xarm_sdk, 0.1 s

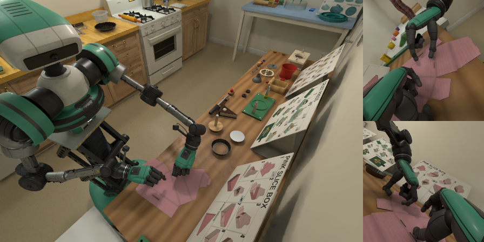R 481 -103 917, 66 17 -73, 73 9 68, 23, tips 15 17 125, 15 68 126, 6 43 75, -10 40 66, -22 39 60. L 544 -18 886, -1 -8 -100, 19 98 -8, 26, tips 17 -18 108, 17 -74 108, 6 -44 74, -10 -40 67, -21 -39 60. Base. Camera 712 -393 1658, -27 64 -72, 93 36 -2
right.set_servo_cartesian([480.9, -102.9, 917.2, 137.3, -3.8, 100.5])
right.set_gripper_position(204)
right.move_thumb(15.2, 17.4, 124.7)
right.move_index(15.1, 67.9, 125.8)
right.move_middle(6.1, 43.0, 74.5)
right.move_ring(-9.9, 39.8, 66.3)
right.move_little(-21.6, 39.4, 59.9)
left.set_servo_cartesian([544.0, -17.9, 886.2, -175.3, 0.3, 169.2])
left.set_gripper_position(234)
left.move_thumb(16.6, -17.7, 107.7)
left.move_index(16.7, -74.4, 107.6)
left.move_middle(6.1, -43.8, 74.2)
left.move_ring(-9.7, -40.4, 66.5)
left.move_little(-21.4, -38.5, 59.7)
base.move(0.0, 0.0, 0.0)

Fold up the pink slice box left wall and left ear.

right.set_servo_cartesian([481.1, -102.6, 903.1, 137.2, -3.8, 100.5])
right.set_gripper_position(80)
right.move_thumb(15.2, 27.8, 124.6)
right.move_index(16.0, 59.0, 125.7)
right.move_middle(6.1, 43.8, 75.1)
right.move_little(-21.5, 38.8, 60.4)
left.set_servo_cartesian([544.2, -19.0, 879.5, -174.9, 0.4, 169.3])
left.set_gripper_position(169)
left.move_thumb(15.9, -20.6, 108.4)
left.move_index(17.4, -67.3, 105.9)
left.move_middle(6.1, -43.8, 73.2)
left.move_ring(-9.7, -40.4, 64.5)
left.move_little(-21.4, -39.5, 58.7)
